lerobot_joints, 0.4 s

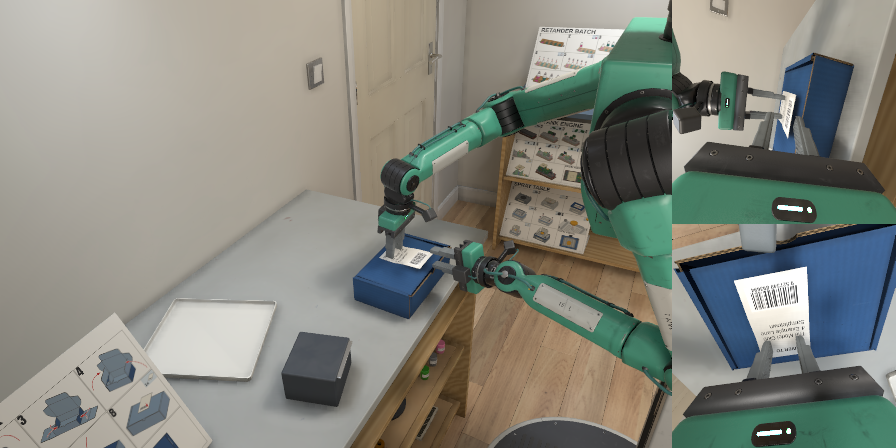R joints 61 20 -87 90 58 -81 73, 564 -26 903, 9 0 -100, 2 100 0, 35. L joints -27 -8 -28 109 -58 -12 133, 444 -19 916, 95 -26 -19, -19 1 -98, 30. Torso joints 788. Base. Camera 59 956 1649, 49 -71 -52, -85 -53 -7
{"right_j1.pos": 61.2, "right_j2.pos": 19.6, "right_j3.pos": -87.1, "right_j4.pos": 89.5, "right_j5.pos": 57.7, "right_j6.pos": -81.4, "right_j7.pos": 72.7, "right_grip.pos": 32, "left_j1.pos": -26.7, "left_j2.pos": -8.0, "left_j3.pos": -27.6, "left_j4.pos": 109.0, "left_j5.pos": -58.2, "left_j6.pos": -11.7, "left_j7.pos": 132.6, "left_grip.pos": 27, "t1.pos": 788.0, "forward.pos": 0.0, "left.pos": 0.0, "turn_left.pos": 0.0}

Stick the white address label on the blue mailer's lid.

{"right_j1.pos": 61.2, "right_j2.pos": 20.8, "right_j3.pos": -87.2, "right_j4.pos": 93.8, "right_j5.pos": 57.3, "right_j6.pos": -82.9, "right_j7.pos": 75.4, "right_grip.pos": 32, "left_j1.pos": -34.1, "left_j2.pos": 0.5, "left_j3.pos": -27.5, "left_j4.pos": 119.3, "left_j5.pos": -55.2, "left_j6.pos": -13.2, "left_j7.pos": 133.5, "left_grip.pos": 48, "t1.pos": 788.1, "forward.pos": -0.1, "left.pos": 0.2, "turn_left.pos": 0.0}
